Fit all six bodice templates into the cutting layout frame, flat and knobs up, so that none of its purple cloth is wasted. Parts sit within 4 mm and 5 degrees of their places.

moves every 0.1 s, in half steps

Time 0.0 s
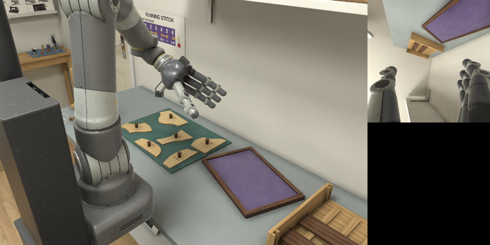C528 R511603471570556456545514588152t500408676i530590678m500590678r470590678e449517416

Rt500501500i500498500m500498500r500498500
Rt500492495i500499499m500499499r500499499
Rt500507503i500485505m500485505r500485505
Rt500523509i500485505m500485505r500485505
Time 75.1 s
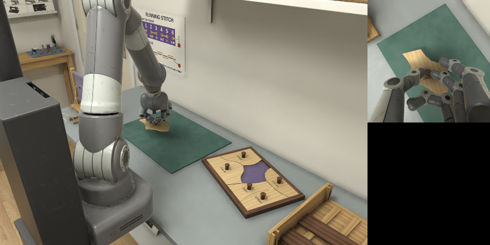C528 R466658549499590543600501501011t500479677i530533678m500514674r470475619e448525454

R601500420497550500500
R603502422499548499500
R601502423499548499500
R601502423499550499500
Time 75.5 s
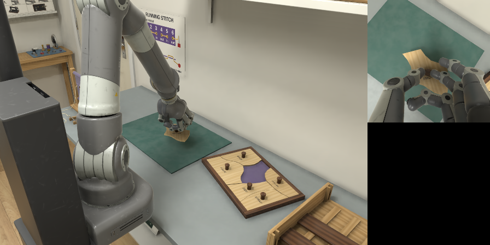C528 R489658531514590541593501464011t500479677i530533678m500514674r470475619e448522446

R601502423499550499500
R601502423499548499500
R604502423499548499500
R604502423499550499500
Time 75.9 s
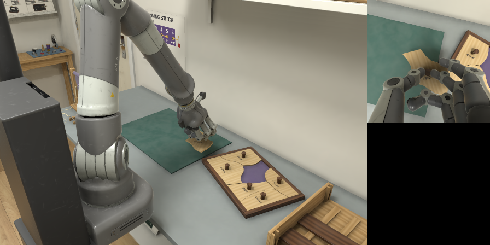C528 R512658514528590533574501433011t500479677i530533678m500514674r470475619e448521444

R603502424499550499500
R606500424499550499500
R606500424499550499500
R606502424499550499500
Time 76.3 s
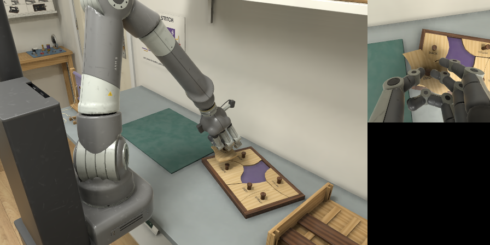C528 R535658497537591520544502410011t500479677i530533678m500514674r470475619e449523450

R603504427500548497500
R597508430500546497500
R580518442499538499500
R562530457497528497500
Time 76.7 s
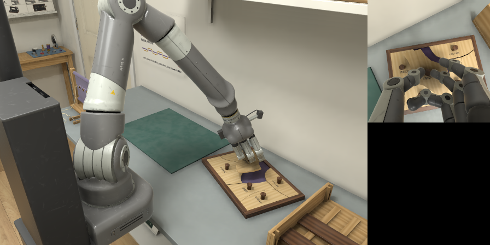C528 R555661482542590507513502401011t500479677i530533678m500514674r470475619e456529460

R537536474499516499500
R517534489499508499500
R507522496
R500510500
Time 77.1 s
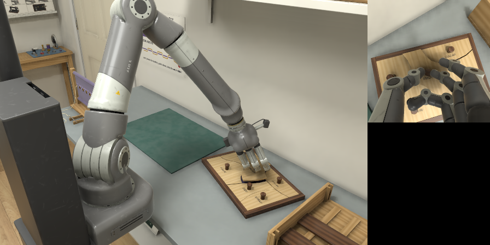C528 R559668480543590504507501400011t500479677i530533678m500514674r470475619e462533466

hold
R499500501
hold
hold
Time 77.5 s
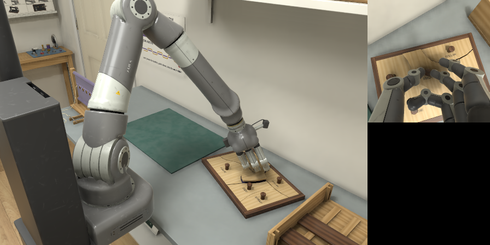C528 R558668480543590504507501400011t500479677i530533678m500514674r470475619e462533466

R500504500501500499500
R499506501
R499506501
R500506500
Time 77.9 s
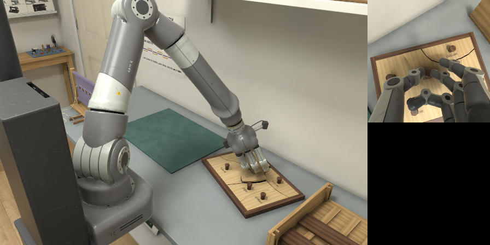C528 R558669480544590504507501400011t500479677i530533678m500514674r470475619e463534466

R501508499
R500510500
R500508500
R499506499
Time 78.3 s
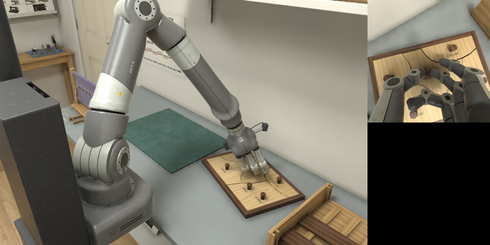C528 R558671480544590504507501400011t500479677i530533678m500514674r470475619e464534466

R499504499
R500502500
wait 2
Rt500487499m500506499
Rt500489498
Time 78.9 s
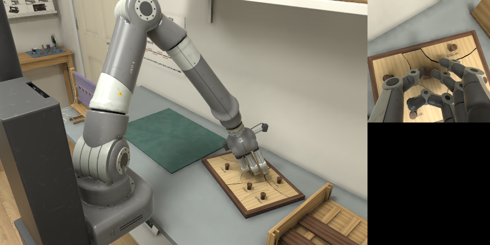C528 R558671480544590504507501400017t500475676i530533678m500516674r470475619e465534466

Rt500490498m500506499
Rt500493500m500509501
Rt500499501m500509503
Rt500502501m500505503
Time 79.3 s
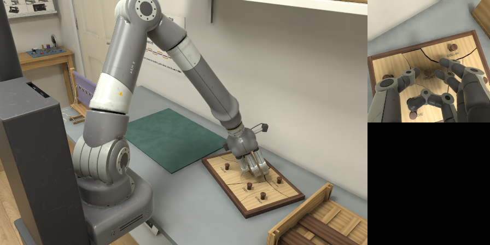C528 R558671480544590504507501400035t500468676i530533678m500526675r470475619e465534466

hold
Rt500503500m500500502
hold
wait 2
R499484499t500496500i500499500m500505500r500512528
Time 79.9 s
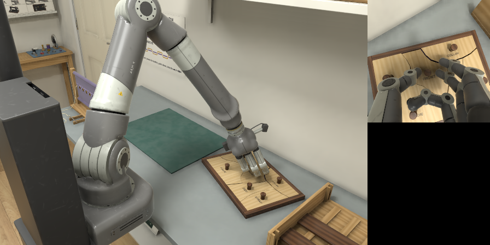C528 R558671480544590504507501400032t500471676i530533678m500527678r470475619e465534466

R499468499t500487500i500507500m500513501r500564559
R493452496500496500500t500479500i500516500m500521500r500562550
R490440493500492500500t500474500i500523500m500525500r500563526
R480430486500482500500t500477500i500522500m500522500r500538506
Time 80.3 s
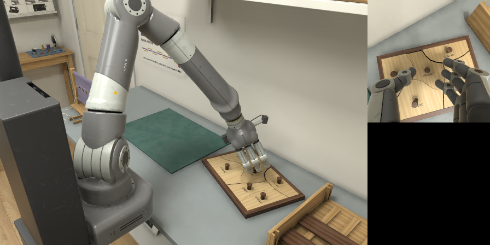C528 R557661479544590506511501401070t500453676i530547679m500546678r470536677e458530462

R470428482500472500500r500525502
R466436478500470500500r500513500
R462446476499472501500
R463456478499476501500e481472391
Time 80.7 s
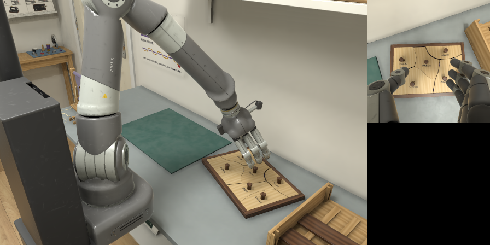C528 R550647475542590515532501405098t500439676i530560678m500560678r470560679e450520440

R466470480499482501500e495480391
R472478480499484501500e506488394
R473482485499486501500
R474482486500488500500
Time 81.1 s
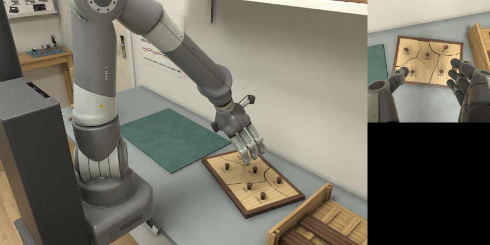C528 R543641471539590520544501410099t500438676i530561678m500560678r470561678e451517415

R477484486500490500500
R484490490500494500500
hold
hold
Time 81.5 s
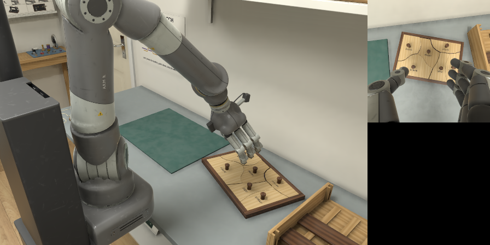C528 R539639469538590522549501413099t500438676i530561678m500560678r470561678e451517404

hold
hold
hold
hold
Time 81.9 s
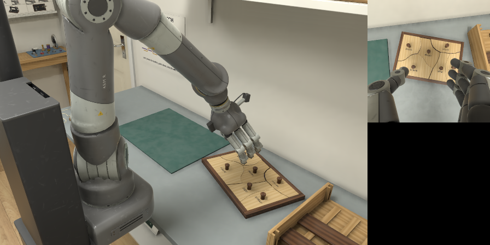C528 R539639469538590522549501413099t500438676i530561678m500560678r470561678e451517404

hold
hold
hold
hold
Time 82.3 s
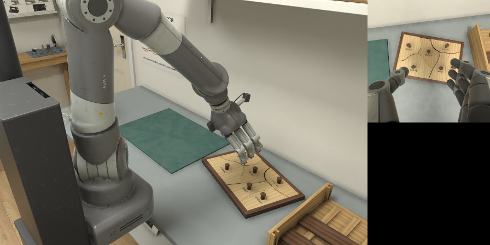C528 R539639469538590522549501413099t500438676i530561678m500560678r470561678e451517404

done
